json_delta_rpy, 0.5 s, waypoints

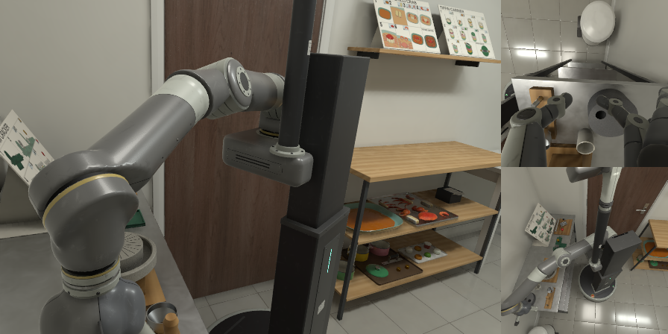R -156 738 88, 0 0 -100, 45 89 0, 42, tips 0 -34 176, 30 125 157, 0 31 178, -30 124 157. Base. Camera -484 912 529, 55 -77 -32, -80 -60 8

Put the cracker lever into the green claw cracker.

{"arm": {"position": {"x": 7.8, "y": -3.4, "z": 67.2}, "rotation": {"roll": 0.1, "pitch": 0.1, "yaw": -1.6}, "thumb": {"thumb_x": 0.0, "thumb_y": -1.1, "thumb_z": 0.3}, "index": {"index_x": 0.0, "index_y": -0.3, "index_z": -0.2}, "middle": {"middle_x": 0.0, "middle_y": 0.5, "middle_z": 0.2}, "ring": {"ring_x": 0.0, "ring_y": -0.1, "ring_z": 0.1}}, "base": {"forward": -0.1, "left": 0.0, "turn_left": 0.0}}
